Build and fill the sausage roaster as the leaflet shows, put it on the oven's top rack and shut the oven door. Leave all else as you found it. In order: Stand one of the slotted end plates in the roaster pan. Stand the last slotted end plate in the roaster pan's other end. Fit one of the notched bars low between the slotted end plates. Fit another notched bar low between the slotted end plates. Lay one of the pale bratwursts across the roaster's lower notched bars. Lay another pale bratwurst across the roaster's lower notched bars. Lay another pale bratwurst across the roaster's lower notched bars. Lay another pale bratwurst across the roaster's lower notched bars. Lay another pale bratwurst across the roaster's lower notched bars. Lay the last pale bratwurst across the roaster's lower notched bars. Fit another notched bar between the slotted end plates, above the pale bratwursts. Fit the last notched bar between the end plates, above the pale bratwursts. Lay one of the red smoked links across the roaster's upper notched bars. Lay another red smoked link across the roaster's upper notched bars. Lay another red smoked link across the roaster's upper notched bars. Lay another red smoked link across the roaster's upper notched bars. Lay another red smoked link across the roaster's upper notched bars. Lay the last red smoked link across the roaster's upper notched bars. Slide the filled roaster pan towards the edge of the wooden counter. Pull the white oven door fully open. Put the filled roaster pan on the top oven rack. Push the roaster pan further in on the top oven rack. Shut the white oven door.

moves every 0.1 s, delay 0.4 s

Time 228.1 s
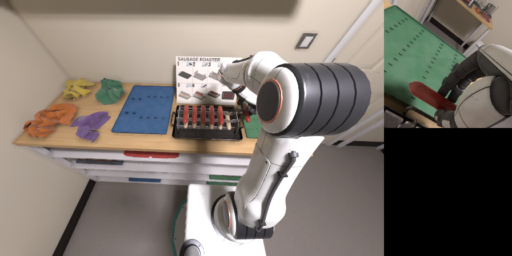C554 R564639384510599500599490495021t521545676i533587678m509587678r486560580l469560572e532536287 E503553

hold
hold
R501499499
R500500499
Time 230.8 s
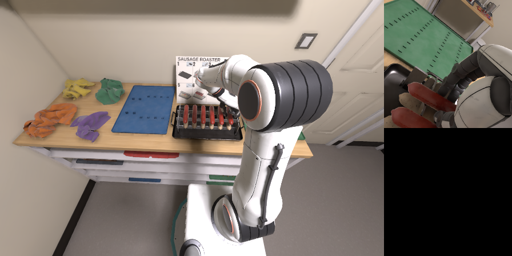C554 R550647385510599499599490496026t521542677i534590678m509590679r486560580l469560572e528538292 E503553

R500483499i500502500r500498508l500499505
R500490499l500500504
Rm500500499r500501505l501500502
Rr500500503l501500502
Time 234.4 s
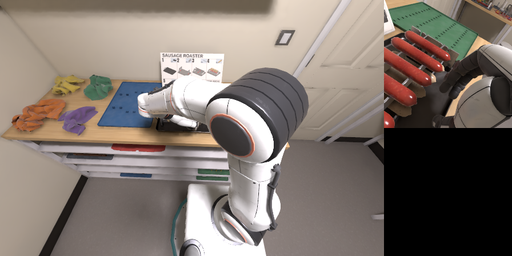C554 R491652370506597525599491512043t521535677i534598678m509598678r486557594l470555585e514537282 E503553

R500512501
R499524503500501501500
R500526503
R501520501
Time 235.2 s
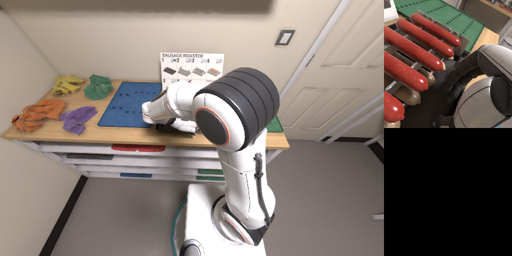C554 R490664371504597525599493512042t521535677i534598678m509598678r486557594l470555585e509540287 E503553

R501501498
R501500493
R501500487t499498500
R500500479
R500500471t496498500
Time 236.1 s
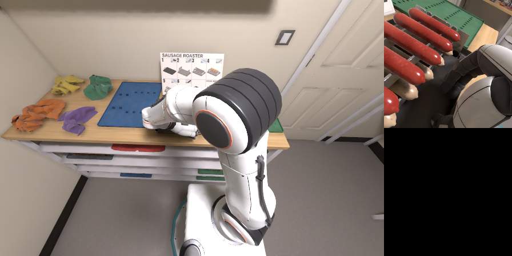C554 R489664364504597525599493512042t525535677i534598678m510599678r486557594l470555585e510538283 E503553

R500500469t493497500
R500500468t493497500
R500500469
R499500470t494497500m499500501
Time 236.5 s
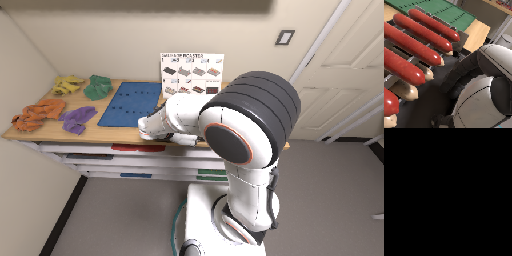C554 R488664350504597526599493512042t523535676i534598678m509599678r486557594l470555585e513536277 E503553

R499500470t495497500
R500500470
R500500474498501500500
R500501478m500500499
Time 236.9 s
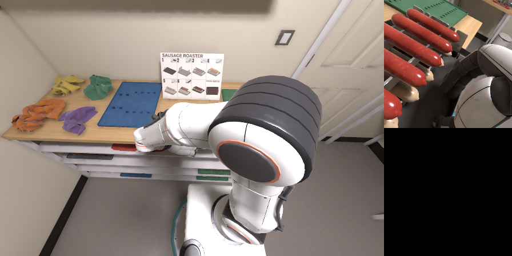C554 R488664339504597526599493512043t521535676i534598678m509599678r486557594l470555585e515535272 E503553

R501501483499500500500t497498500
R501501486
R502501491
Rm500499500
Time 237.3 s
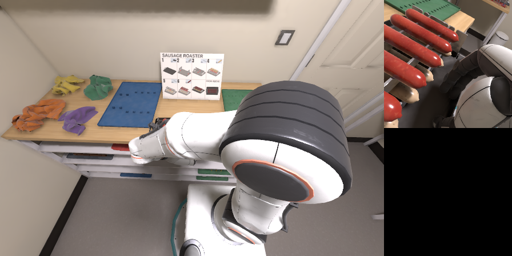C554 R487664329504597525599493511043t520534676i534598678m508599678r486557594l470555585e517534268 E503553

hold
R501500497
Rt498501500i500497500m500497500
Rt500504500i500494500m500495500
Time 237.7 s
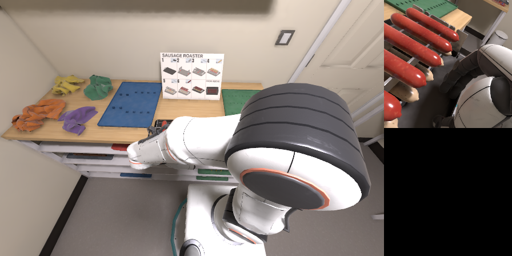C554 R487664326504597525599493512043t521534676i534598678m509599678r486557594l470555585e518533267 E503553

R501499497m500494500
Rt499505500i500494500m499493499
R501499498t499504500i500494500m499492499
R501498498t499504500i500494500m499492499
R501497498t499504500i500494500m499492499
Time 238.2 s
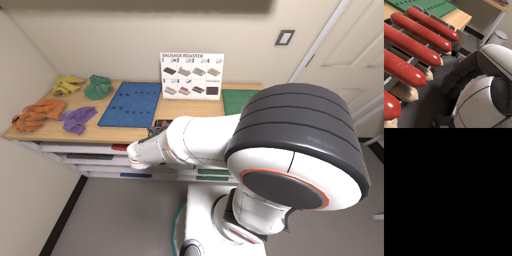C554 R487664325504597525599493512038t523536677i534593678m510598679r486557594l470555585e518533267 E503553

R500490499t499504500i500494500m499491499
R500481499t499504500i500494500m499491498
R500470493t500504500i500494500m499492499
R500463486t500505500i500494500m500493499
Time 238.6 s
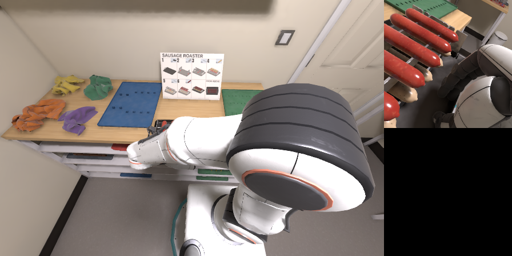C554 R487664325504597525599493512027t522541677i534586678m510594680r486557594l470555585e519533267 E503553

R500461482t500505500i500494500m500495500
R500463482t500505500i500495500m500494500
R500468484t500505500m500495500
R501477489t500505500m500494500
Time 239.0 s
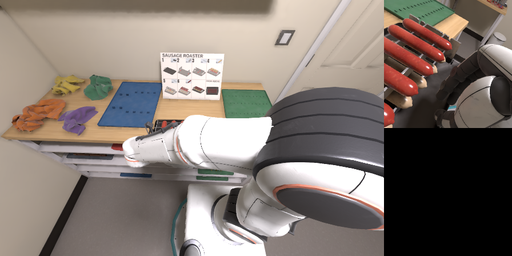C554 R487652322504597524599493512013t522547677i534578679m509583678r486557594l470555585e528532262 E503553

R501488495t500505500
Rt500505500
Rt500505500
Rt500504499i499498499m500497499r500500499l500500499
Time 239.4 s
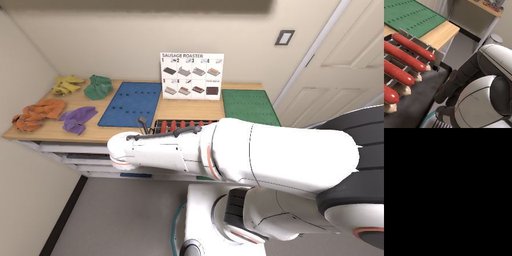C554 R487637315504597525599493512000t522554677i534573679m509575678r486557594l470555585e538531258 E503553

Rt500507497i499496498m500496498r500500496l500501497
Rt500508497m500496498r500500496l501500496
Rt500504499i499498499m500498499r500500496l501501496
Rt500502500i499499500m500499500r500500496l501501496
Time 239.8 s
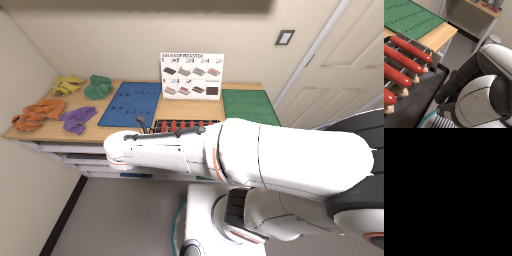C554 R487637315504597525599493512000t522558677i534573679m509573678r486557594l470555585e538531258 E503553

R501500501t500502499r500500496l500501497
Rt500502499r500501497l500501498
Rr499502499
Rl500500501
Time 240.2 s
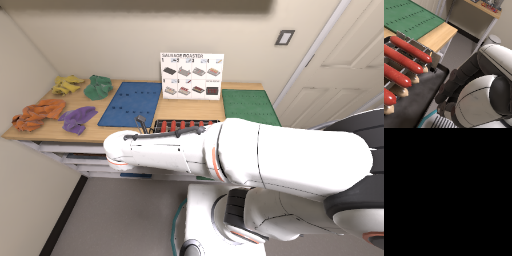C554 R487637315504597525599493512000t522558676i533573678m509572678r486557588l470556579e538531258 E503553

Rl500500501 B499500499
B498501496
B495501492
B492501487
R501499499 B489501483
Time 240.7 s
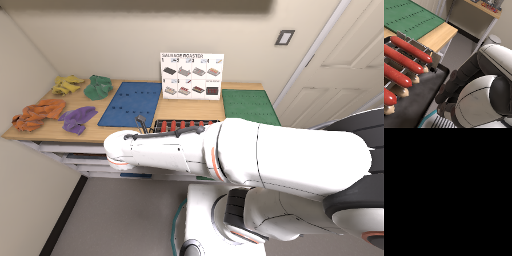C554 R487637315504597525599493512000t521558676i533573678m509572678r486558586l469557578e538531258 E503553

B486502479
B483503474
B480503469
B478504466
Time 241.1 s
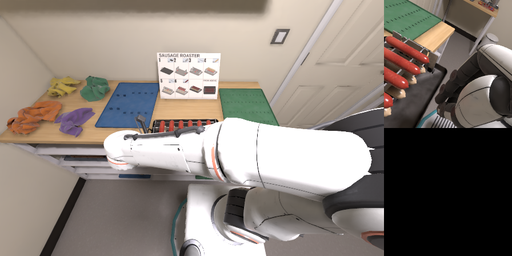C554 R487637315504597524599493512000t521558676i533573678m509572678r486558586l469557578e538531258 E503553

B476504462
B474504458
B470505454
B467506450
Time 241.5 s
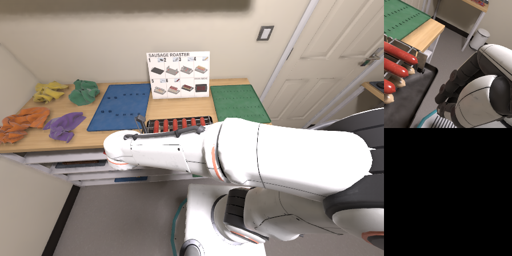C554 R487637315504597524599493512000t521558676i533573678m509572678r486558586l469557578e538531258 E503553

B466506447
B465507443
B462508440
B459508436
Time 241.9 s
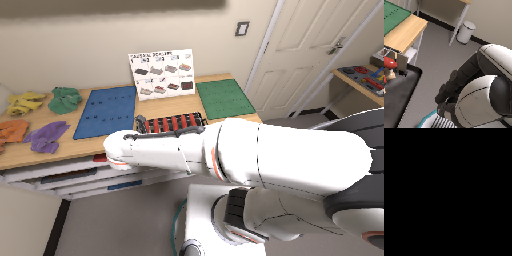C554 R487637315504597524599493512000t521558676i533573678m509572678r486558586l469557578e538531258 E503553

B459508435
B456508430
B455509429
B453509426
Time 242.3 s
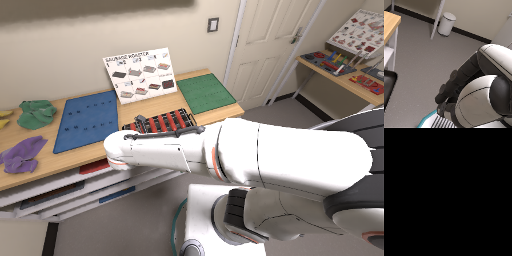C554 R487637315504597524599493512000t521558676i533573678m509572678r486558586l469557578e538531260 E503553

B453510425
B451510422
B450510421
B448511418
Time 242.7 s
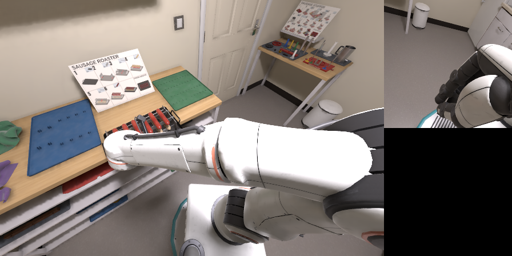C554 R487637315504597524599493512000t521558676i533573678m509572678r486558586l469557578e538531261 E503553

B448511419
B446511415
B447511416
B447512416
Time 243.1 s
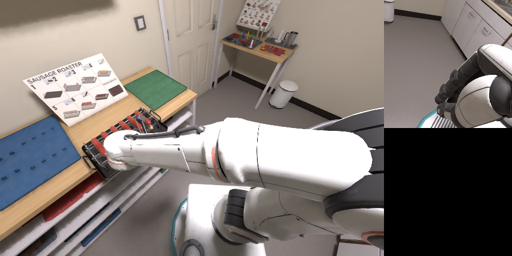C554 R487637316504597524599493512000t521558676i533573678m509572678r486558586l469557578e538531258 E503553

B445512413
B447511416
B447511416
B447511416
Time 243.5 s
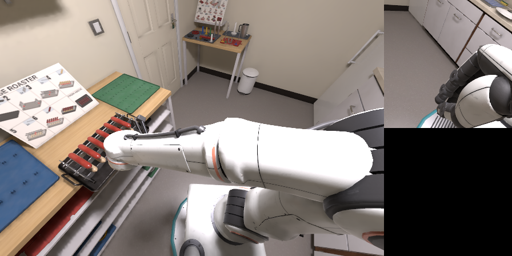C554 R487637315504597524599493512000t521558676i533573678m509572678r486558586l469557578e538531258 E503553

B446512413
B447512416
B447511416
B449510419
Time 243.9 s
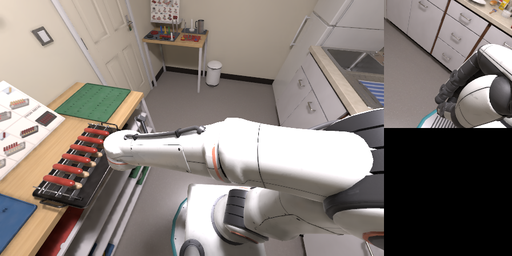C554 R487637315504597524599493512000t521558676i533573678m509572678r486558586l469557578e538531258 E503553

B449510419
B449511421
B451510423
B453509426
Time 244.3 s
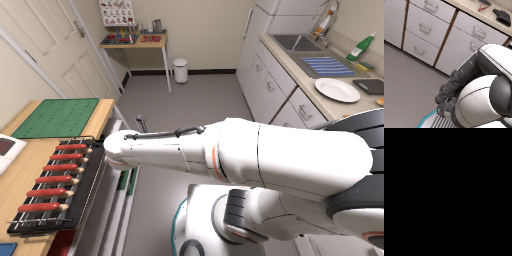C554 R487637315504597525599493512000t521558676i533573678m509572678r486558586l469557578e538531258 E503553

B455509428
B456509430
B457509432
B458508435
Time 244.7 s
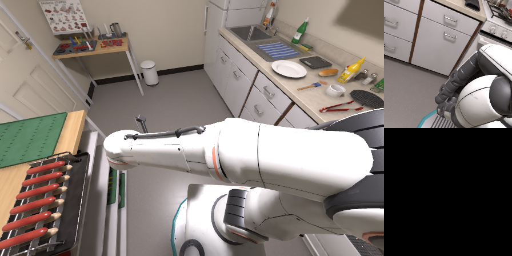C554 R487637315504597524599493512000t521558676i533573678m509572678r486558586l469557578e538531261 E503553

B460507438
B463507441
B465507444
B467506448
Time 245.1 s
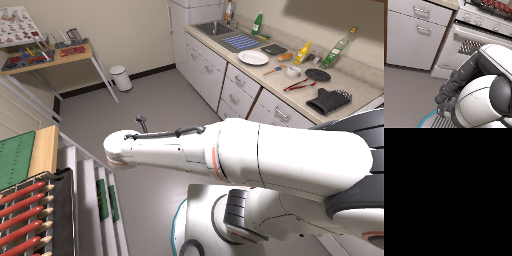C554 R487637315504597524599493512000t521558676i533573678m509572678r486558586l469557578e538531258 E503553

B470505452
B473505457
B474505460
B477504464
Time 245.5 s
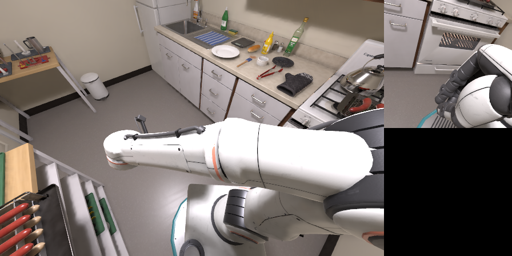C554 R487637316504597525599493512000t521558676i533573678m509572678r486558586l469557578e538531260 E503553

B479503467
B482502472
B485502476
B488502480
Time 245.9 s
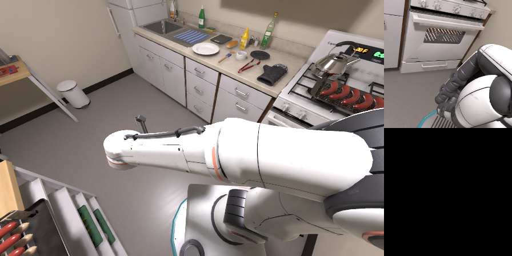C554 R487637316504597525599493512000t521558676i533573678m509572678r486558586l469557578e538531258 E503553

B490502485
B493501490
B496501494
hold
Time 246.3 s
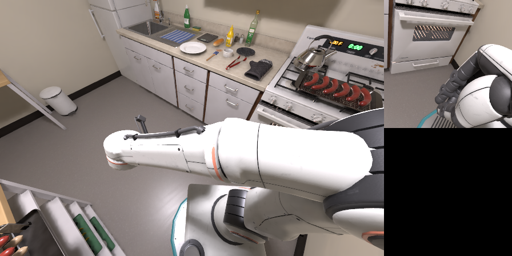C554 R487637315504597525599493512000t521558676i533573678m509572678r486558586l469557578e538531258 E503553

hold
hold
hold
R501500500
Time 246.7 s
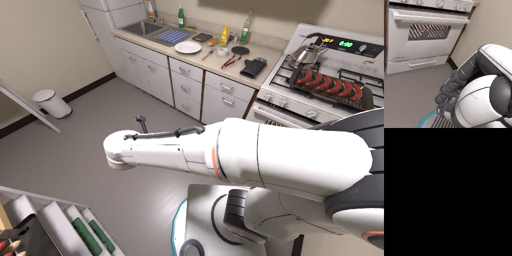C554 R487637315504597525599493512000t521558676i533573678m509572678r486558586l469557578e538531258 E503553

R501502500
R501506500e500507500
R501511500e501513500
R501515500e501517500
R501517500e501518500
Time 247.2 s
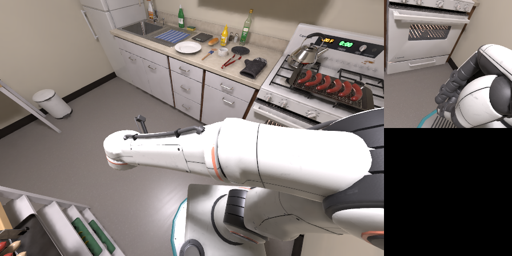C554 R487638315504597525599493512000t521558676i533573678m509572678r486558586l469557578e538531258 E503553

R501521500e499520500
R501525500e498521501
R501525500e498521501
R501521500e500520500
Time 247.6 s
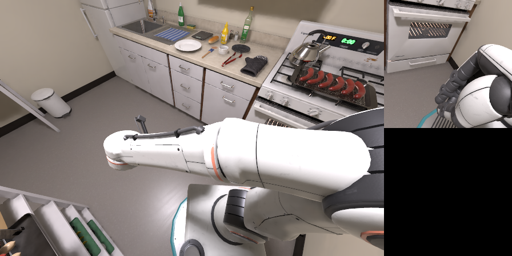C554 R487637315504597525599493512000t521558676i533573678m509572678r486558586l469557578e538531258 E503553

R501519500e501520500
R501520500e501521500
R501520500e501521500
R501520500e500521500
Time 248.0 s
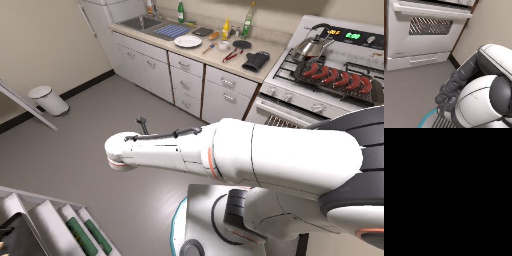C554 R487639315504597525599493512000t521558676i533573678m509572678r486558586l469557578e537531258 E503553

R501520500e501521500
R501520500e500520500
R501519500e500520500
R501520500e500520500
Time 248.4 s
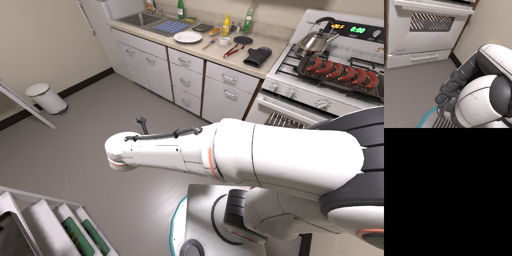C554 R487639315504597525599493512000t521558676i533573678m509572678r486558586l469557578e537530258 E503553

R501520500e500521500
R501521500e500521500
R501519501e501521500
R501520500e500521500
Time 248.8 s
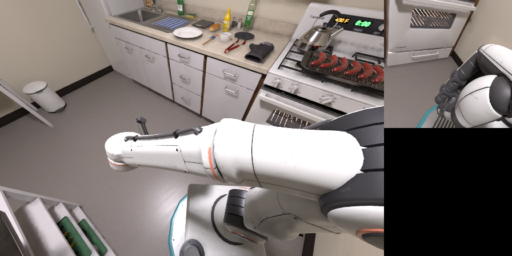C554 R487639315504597525599493512000t521558676i533573678m509572678r486558586l469557578e537531258 E503553

R501519500e501520500
R501520500e500520500
R501520500e500520500
R501520500e500520500
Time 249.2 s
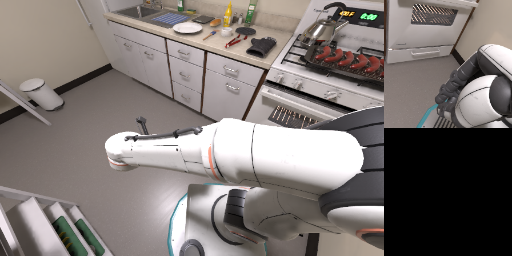C554 R487639315504597525599493512000t521558676i533573678m509572678r486558586l469557578e537530258 E503553

R501519500e500520500
R501518500e500520500
R500518500e500520500
R500520500e500520500
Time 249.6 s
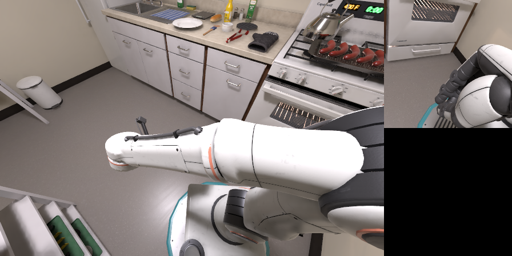C554 R487639315504597525599493512000t521558676i533573678m509572678r486558586l469557578e537531258 E503553

R501521500e500521500
R501520500e500521500
R501518500e501520500
R501516500e502520499
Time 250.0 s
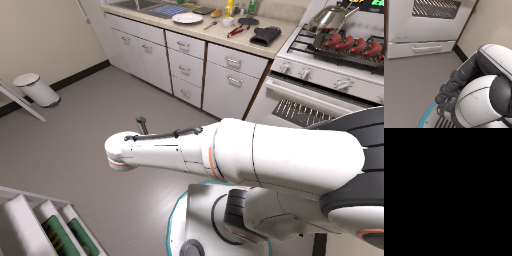C554 R487639315504597525599493512000t521558676i533573678m509572678r486558586l469557578e537530258 E503553

R501511500e503518499
R501507500e502511499
hold
hold
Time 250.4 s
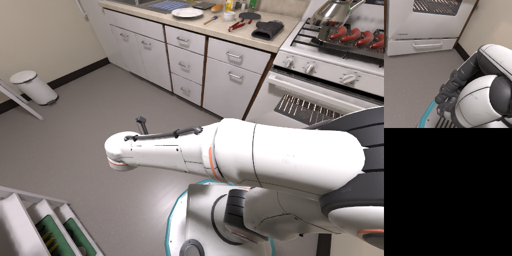C554 R487638315504597524599493512000t521558676i533573678m509572678r486558586l469557578e537530258 E503553

hold
hold
E495499
E474496
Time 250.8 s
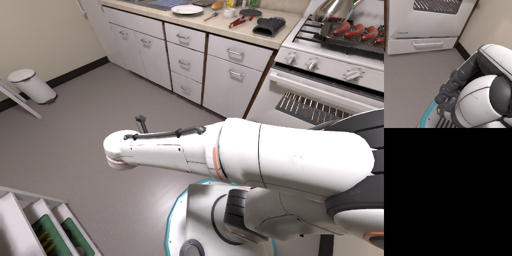C554 R487637315504597525599493512000t521558676i533573678m509572678r486558586l469557578e538531258 E503553

E443490
E409485
E386481
E380480
E391481
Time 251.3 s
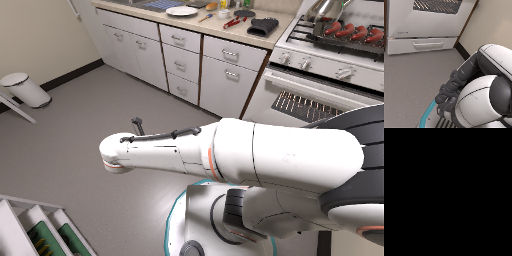C553 R479637314502597525597493521000t521558676i533573678m509572678r486558586l469557578e535532262 E497552

E419486
hold
hold
hold
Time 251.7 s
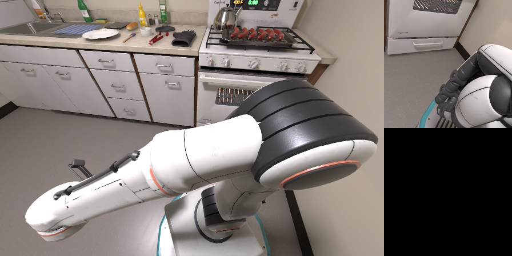C548 R441639296490597523576493565000t521558676i533573678m509572678r486558586l469557578e516533277 E469547

hold
hold
hold
hold
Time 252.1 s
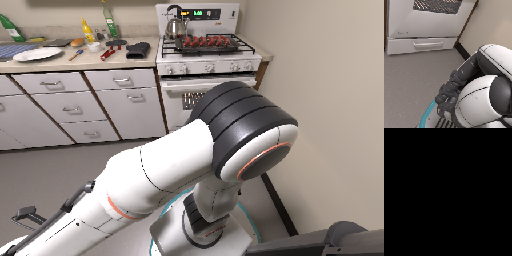C546 R432640287486597521565493576000t521558676i533573678m509572678r486558586l469557578e508534280 E460546

Rt500502500i500501500
Rt499489502i501509502m500506501r500499503l501499500
Rt500472505i502539505m501526505r500494525l504494513
Rt500441502i499558503m500552505r497524572l502500548
Rt501444498i496557497m496563499r493573580l495540571
Rt501465495i495533494m496543496r497587551l486589551
Rt500481495i497517495l489584515
Rm499509497r502522499l496544493
